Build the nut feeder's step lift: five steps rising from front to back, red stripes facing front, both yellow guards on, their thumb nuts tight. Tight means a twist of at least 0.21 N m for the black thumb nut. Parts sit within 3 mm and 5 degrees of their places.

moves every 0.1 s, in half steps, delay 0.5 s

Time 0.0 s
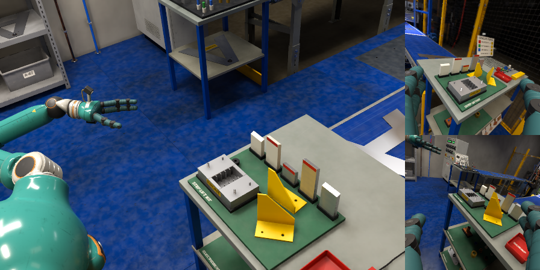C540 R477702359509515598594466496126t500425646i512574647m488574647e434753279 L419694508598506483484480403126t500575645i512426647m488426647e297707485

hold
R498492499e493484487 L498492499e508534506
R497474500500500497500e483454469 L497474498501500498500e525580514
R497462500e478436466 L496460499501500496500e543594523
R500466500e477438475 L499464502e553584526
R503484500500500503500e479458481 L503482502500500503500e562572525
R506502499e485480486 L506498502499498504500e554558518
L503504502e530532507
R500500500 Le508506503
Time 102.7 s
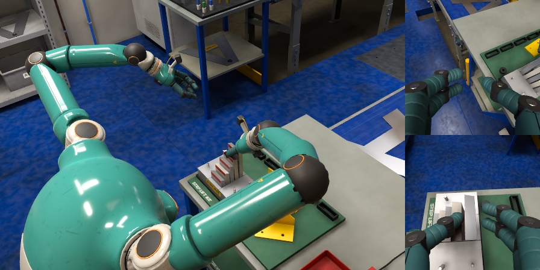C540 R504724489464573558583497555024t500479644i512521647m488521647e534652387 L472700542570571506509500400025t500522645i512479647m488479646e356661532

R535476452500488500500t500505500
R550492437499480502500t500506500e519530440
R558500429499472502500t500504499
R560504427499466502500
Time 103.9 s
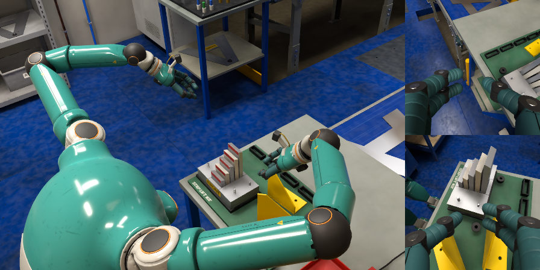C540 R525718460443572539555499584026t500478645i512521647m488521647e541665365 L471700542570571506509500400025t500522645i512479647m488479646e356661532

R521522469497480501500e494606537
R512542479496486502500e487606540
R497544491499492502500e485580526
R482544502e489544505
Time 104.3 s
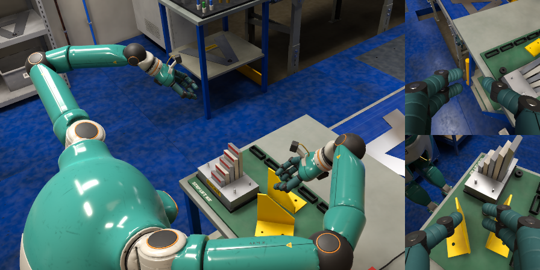C540 R534718448435572525536499593026t500478645i512521647m488521647e544681364 L472700542570571506509500400025t500522645i512479647m488479646e356661532

R481524506e496510495
hold
hold
hold
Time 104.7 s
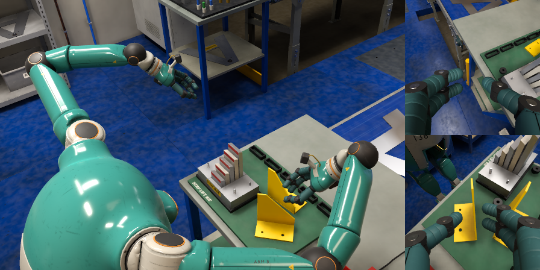C540 R538724442431571517524500597026t500478645i512521647m488521647e543704370 L472700542570571506509500400025t500522645i512479647m488479646e356661532

R491512506t500505500i500495500m500496500
R482522512500498500500t500507498i500494498m500494498
R481524514t500502500i500497500m500497500
R483520510t500507498i500494498m500494498
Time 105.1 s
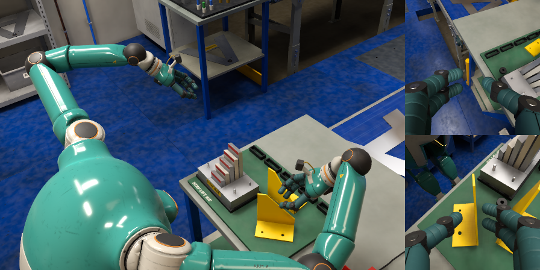C540 R536729442431571516523500597026t500478645i512521647m488521647e541710370 L471700542570571506509500400025t500522645i512479647m488479646e356661532

R482520505t500515494i500488496m500489496
R483518503t500502500i500498500m500498500
R492510502t500494503i500505502m500504502
Rt500490504m500507503
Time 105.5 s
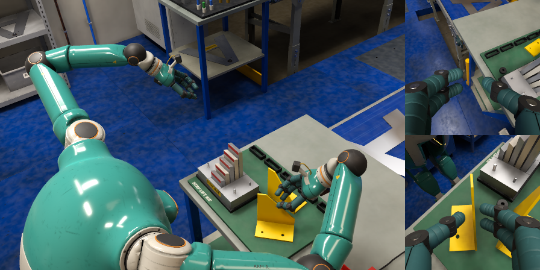C540 R533732444431571516522500598017t500482645i512517646m488517646e541711371 L472700542570571506509500400025t500522645i512479647m488479646e356661532

hold
Rt500498500
Rt500504500i500496500m500496500
Rt500505500i500495500m500495500
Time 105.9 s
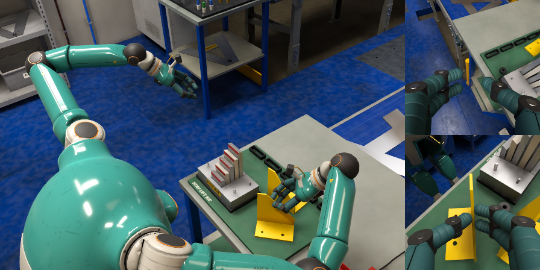C540 R530736445431571516522500598005t500489643i512511645m488511645e540714370 L472700542570571506509500400025t500522645i512479647m488479646e356661532

Rt500505500i500495500m500494500
Rt500505500i500495500m500494500
Rt500505500i500495500m500494500
Rt500505500i500495500m500494500
R500496500t500501500i500495500
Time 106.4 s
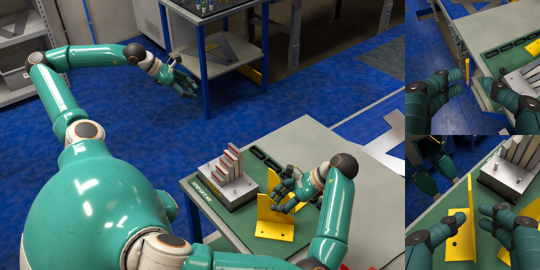C540 R530736445431571516522500598014t500484645i512515647m488515647e540714370 L472700542570571506509500400025t500522645i512479647m488479646e356661532

R500482500t500506497i500496498m500494497
R499462502t500518490i500488493m500486492
R499446502500506500500t500528483i500481489m500479488
R500438500500514500500t500530481i500480489m500477487
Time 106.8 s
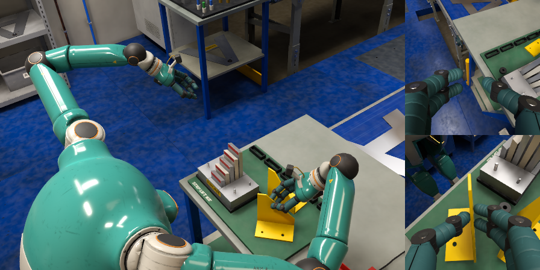C540 R530736445431571516522500598002t500489646i512509647m488508647e540714370 L472700542570571506509500400025t500522645i512479647m488479646e356661532

R499424497499526502500
R499412497499536502500t500528482m500477487
R499408497499544502500
R498410496499550502500
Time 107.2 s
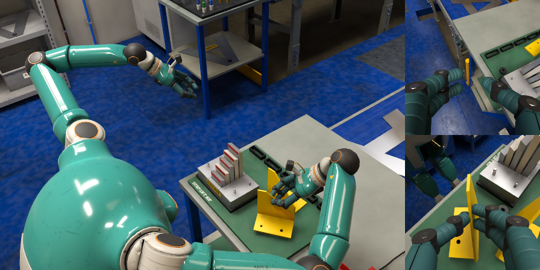C540 R530730445431571516523500597000t500491645i512506646m488507646e541712371 L472700542570571506509500400025t500522645i512479647m488479646e356661532

R494416501499554502500
R490424508499558502500
R480438518499562502500
R472452530501564503500
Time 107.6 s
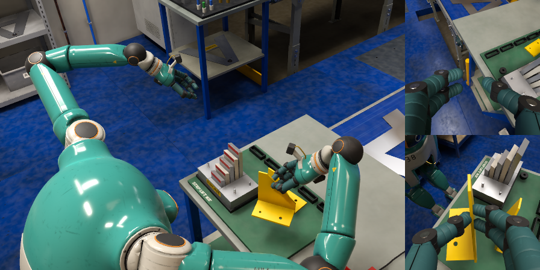C540 R530713445436571530543501590000t500492645i512506646m488507646e542706366 L472700542570571506509500400025t500522645i512479647m488479646e356661532

R463470543501564503500
R455484552501564503500
R452494557501562503500
R449500560501560503500
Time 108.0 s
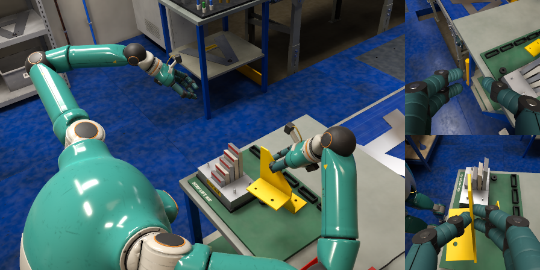C540 R528696447454571553577502564000t500492645i512506646m488507646e543698357 L472700542570571506509500400025t500522645i512479647m488479646e356661532

R448504562501560503500
R447504563501560503500
R446502565501558503500
R446502565501558503500
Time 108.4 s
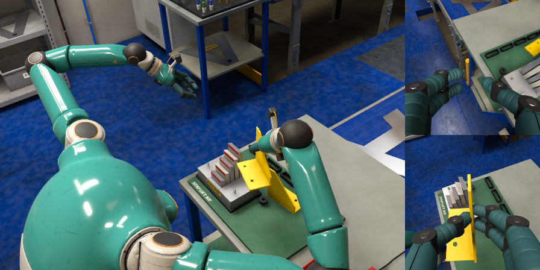C540 R520691457483571568598503522000t500492644i512506646m488507646e542689354 L472700542570571506509500400025t500522645i512479647m488479646e356661532

R445502567501556503500
R444502568502554501500
R441504569502552501500e423428627
R443508570502548501500e410410603
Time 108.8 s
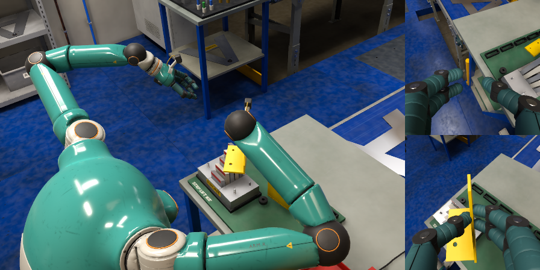C540 R510692470513571569597504478000t500492644i512506646m488507646e544680371 L472700542570571506509500400025t500522645i512479647m488479646e356661532

R450514563503542499500e409422583
R457528553502534501500e424460569
R471556539502520501500
R485578521
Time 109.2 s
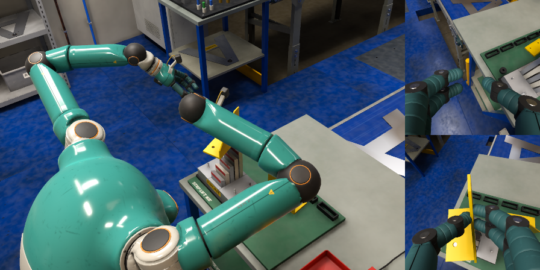C540 R498693485539571559580505441000t500492644i512506646m488507646e535669402 L472700542570571506509500400025t500522645i512479647m488479646e356661532

R498582503
R505568489
R511546481
R513528477
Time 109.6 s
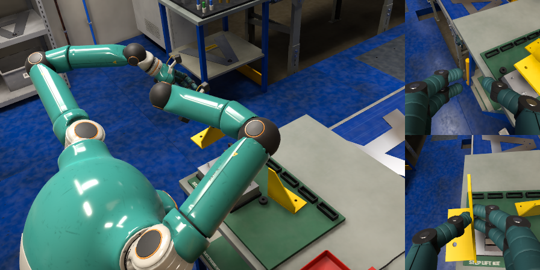C540 R488698498554571545560505420000t500492644i512506646m488507646e517655422 L471700542570571506509500400025t500522645i512479647m488479646e356661532

R510512485
R506506492
hold
hold
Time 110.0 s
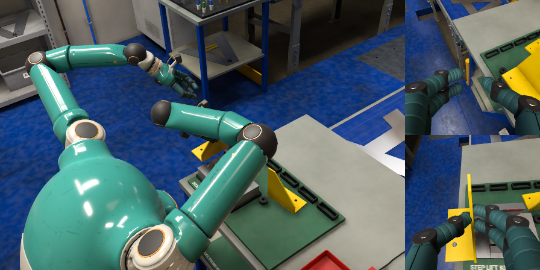C540 R488714498555571545559506420000t500492644i512506646m488507646e516662427 L472700542570571506509500400025t500522645i512479647m488479646e356661532

hold
R501502498498502499500
R501504496494504498500
R502504494492506497500
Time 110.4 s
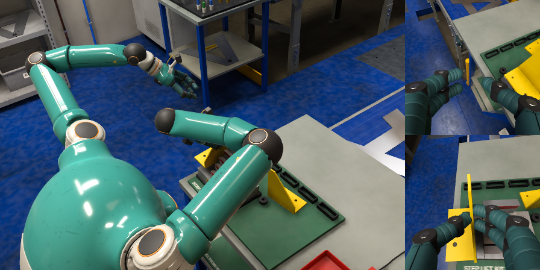C540 R490717495554571545559506420000t500492644i512506646m488507646e519665425 L472700542570571506509500400025t500522645i512479647m488479646e356661532

R505504493492508497500e487490508
R505506493492508497500e486484507
R502506494t500527483m500476486e492484502
R502506497e497486498
R501506498e498492499
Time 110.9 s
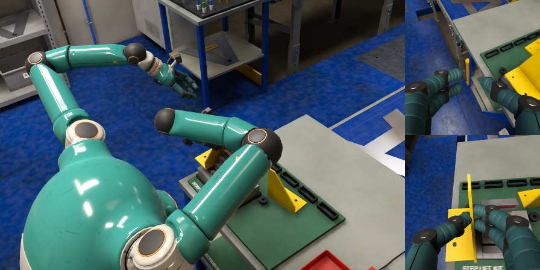C540 R490717494556571543558504419000t500492644i512506646m488507646e518665426 L472700542570571506509500400025t500522645i512479647m488479646e356661532

R500506500
R498508499
R500508500
R500510500
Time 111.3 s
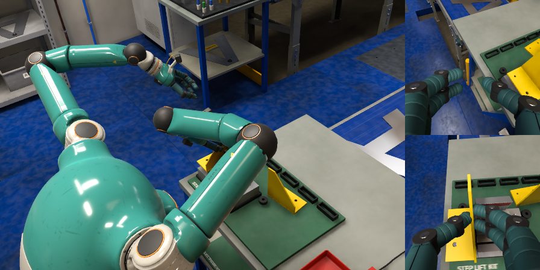C540 R491719493559572537554498416000t500492644i512506646m488507646e515662427 L472700542570571506509500400025t500522645i512479647m488479646e356661532

R497514501
R497498501
hold
hold
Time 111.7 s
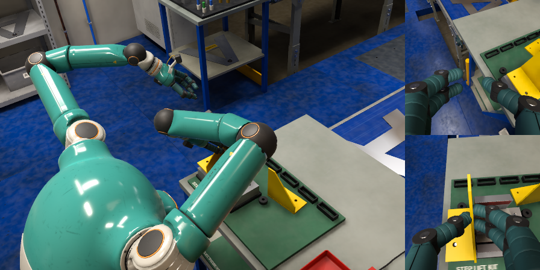C540 R492720493559572537554498416000t500492644i512506646m488507646e515662427 L472700542570571506509500400025t500522645i512479647m488479646e356661532

hold
hold
hold
R497494501
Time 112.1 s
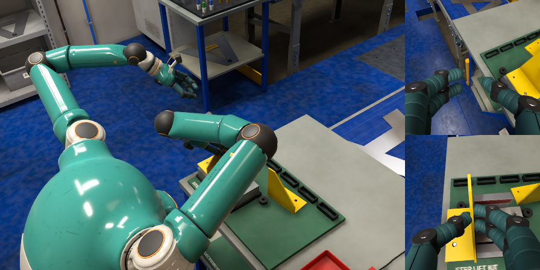C540 R492721493559572537555498416000t500492644i512506646m488507646e516662427 L472700542570571506509500400025t500522645i512479647m488479646e356661532

R497490501
hold
R500496500
hold
hold
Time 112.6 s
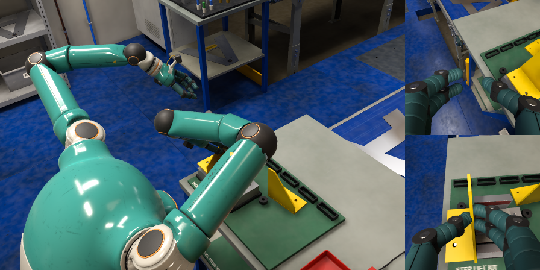C540 R492721493559572537554498416000t500492644i512506646m488507646e515662427 L472700542570571506509500400025t500522645i512479647m488479646e356661532

hold
R500498500498500499500
R499498502498502496500
R498498503
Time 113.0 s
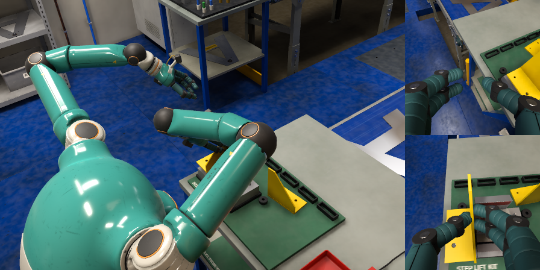C540 R491719493559572537554498416000t500492644i512507646m488507646e515661427 L472700542570571506509500400025t500522645i512479647m488479646e356661532

R499502502
R500506500
R500510500
R500512500
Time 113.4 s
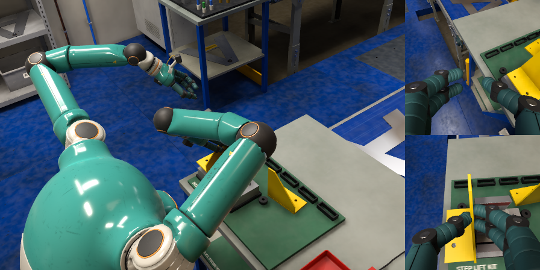C540 R492719493559572536554497416000t500492644i512507646m488507646e515661427 L472700542570571506509500400025t500522645i512479647m488479646e356661532

R500512500
R498512499
R500498500
R497496501t500526484i500478488
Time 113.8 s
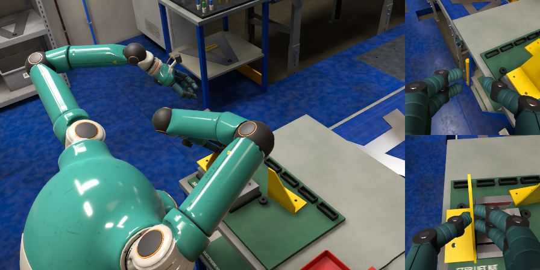C540 R491720493560571535554497416000t500492644i512507646m488507646e514661428 L472700542570571506509500400025t500522645i512479647m488479646e356661532

hold
hold
hold
hold
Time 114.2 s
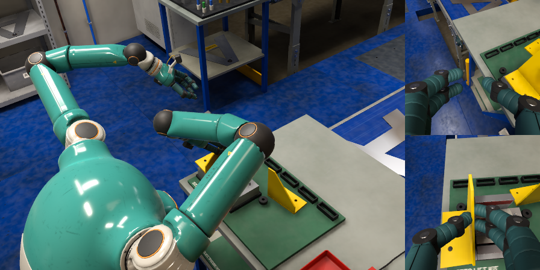C540 R492721493561571536553497415000t500492644i512507646m488506646e514662428 L472700542570571506509500400025t500522645i512479647m488479646e356661532

R500496500
R500492500
R500492500
R500494500
hold
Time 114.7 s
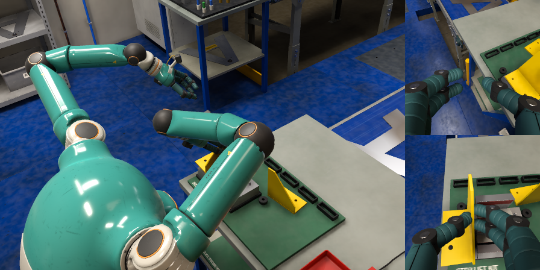C540 R491721493560571535554497416000t500492644i512507646m488506646e514662428 L472700542570571506509500400025t500522645i512479647m488479646e356661532

hold
hold
R500500500497504498500
R501498498490506493500e479488513
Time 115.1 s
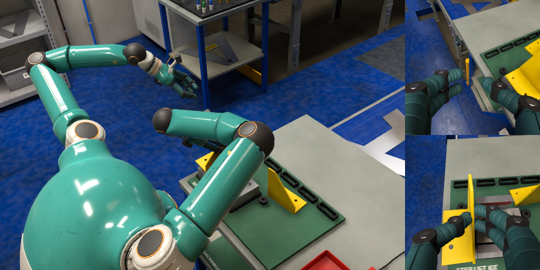C540 R491720493560571536554497416000t500492644i512507646m488506646e514661428 L472700542570571506509500400025t500522645i512479647m488479646e356661532

R499500497490506490500e474482514
R499506497
R500510500e492496504
R500512500e496496502
R500510500e496498502
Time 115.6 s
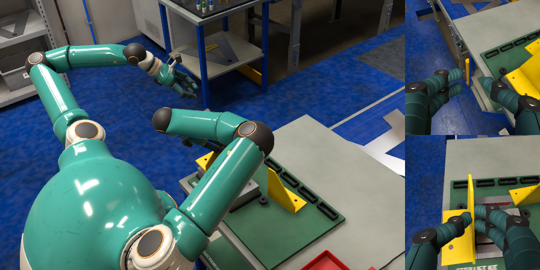C540 R491720493561571534553495415000t500492644i512507646m488506646e513661429 L472700542570571506509500400025t500522645i512479647m488479646e356661532

R498510499e500500500
R500510500
R500512500
R500510500
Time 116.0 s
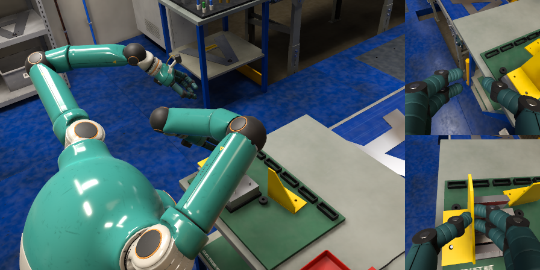C540 R492721493565570529550489414000t500492644i512507646m488506646e510659431 L471700542570571506509500400025t500522645i512479647m488479646e356661532

R500510500t500525485i500477487m500475485
R500510500
R500510500
hold
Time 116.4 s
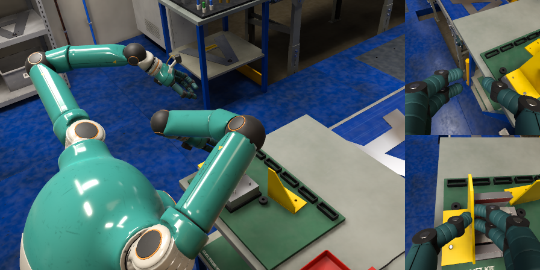C540 R492724493565570529550489414000t500492644i512507646m488506646e509659431 L471700542570571506509500400025t500522645i512479647m488479646e356661532

R500498500
hold
R500500500
hold
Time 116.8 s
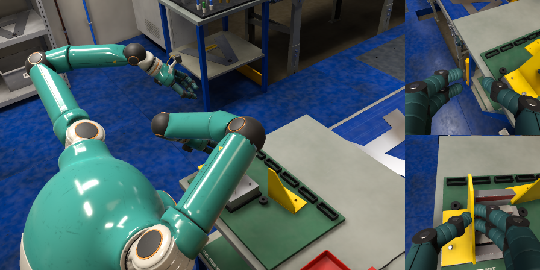C540 R492725493565570529550489414000t500492644i512507646m488506646e509660432 L472700542570571506509500400025t500522645i512479647m488479646e356661532

hold
hold
Rt500513494i500488495m500487494
Rt500499500i500499500m500499500
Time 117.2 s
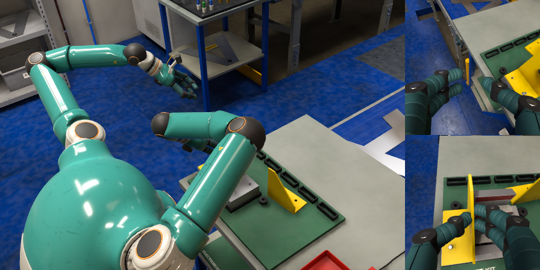C540 R492725493565570529550489414000t500492644i512507646m488506646e509660431 L472700542570571506509500400025t500522645i512479647m488479646e356661532

Rt500499500i500501500m500501500
Rt500498500i500503500m500502500
Rt500497499i500503499m500503499
Rt500492500i500509500m500510500
Rt500489501i500511500m500512500
Rt500492501
Rm500505500
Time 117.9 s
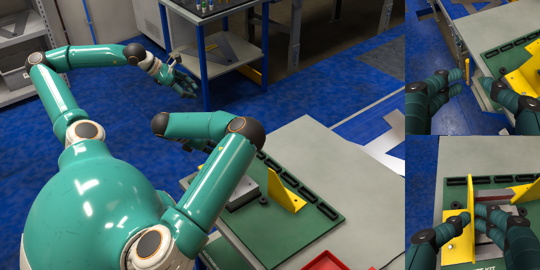C540 R492725493565570529550489414001t500490645i512509647m488508647e509660431 L472700542570571506509500400025t500522645i512479647m488479646e356661532

Rt500498500
hold
hold
hold
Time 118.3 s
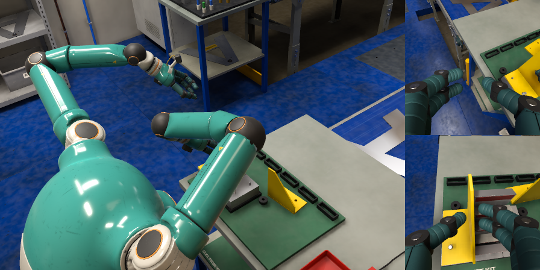C540 R492725493565570529550489414020t500481645i512518646m488518647e509660431 L472700542570571506509500400025t500522645i512479647m488479646e356661532

hold
R497490498
R492472497
R488454497500498500500
R489446495500496500500
R498450492500492500500
R513462487500486500500
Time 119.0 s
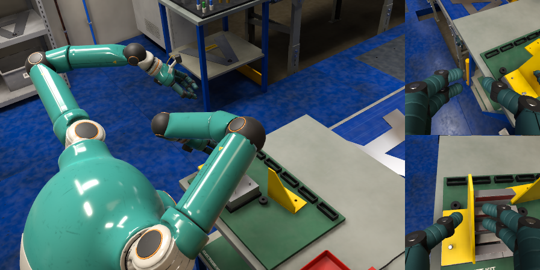C540 R492725493565570529550489414026t500478645i512521646m488521647e509660431 L472700542570571506509500400025t500522645i512479647m488479646e356661532

R526478479501476503500
R536492476501464503500
R546504471502454501500
R556510463502446501500
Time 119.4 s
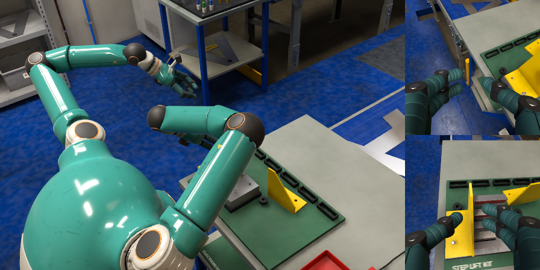C540 R490717492565570530551489415026t500478645i512521646m488521647e509655430 L472700542570571506509500400025t500522645i512479647m488479646e356661532

R560514458501442503500
R561514457502440504500
R563514458501438506500e552536339
R564516459499438504500e528526345
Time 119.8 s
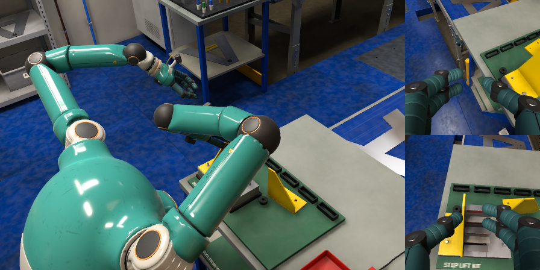C540 R494711488557571542566490426026t500478645i512521646m488521647e518652419 L471700542570571506509500400025t500522645i512479647m488479646e356661532

R556514463501444503500e509510370
R546510471501452503500e497502408
R540508477501458503500e495504436
R540506477501460503500e498518453
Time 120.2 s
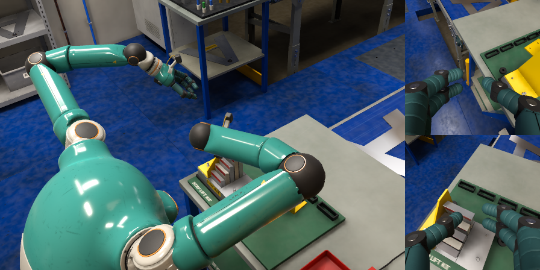C540 R506714480533571562591493460026t500478645i512521646m488521647e536658390 L472700542570571506509500400025t500522645i512479647m488479646e356661532

R541512475499462502500e506542463
R541508475500462500500e509558472
R542512473499460502500e511566483
R554516467498452503500e512568493
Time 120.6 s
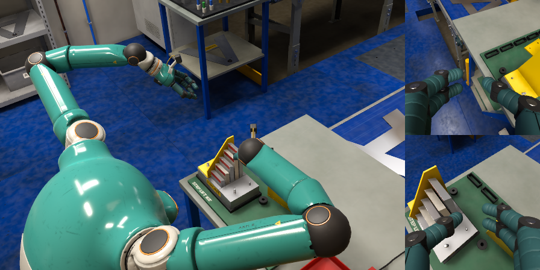C540 R517717472503572570600496500026t500478645i512521646m488521647e540661362 L472700542570571506509500400025t500522645i512479647m488479646e356661532

R559518463499448502500
R554516467499456502500
R539518475499466502500
R516522494500482500500
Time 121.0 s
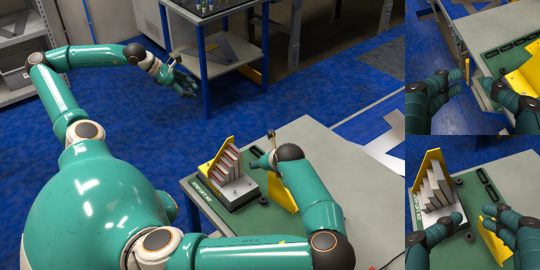C540 R526718467482571568596498528026t500478645i512521646m488521647e540669353 L472700542570571506509500400025t500522645i512479647m488479646e356661532

R500524507
R494518508
R497508505
hold
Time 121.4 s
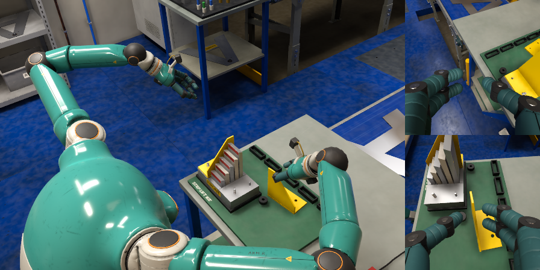C540 R537722460459571557581500558026t500478645i512521646m488521647e542681354 L472700542570571506509500400025t500522645i512479647m488479646e356661532

hold
R493512510500496500500t500501500i500499500m500498500
R485524519500494500500t500504500i500496500m500496500
R483528522500496500500m500496500
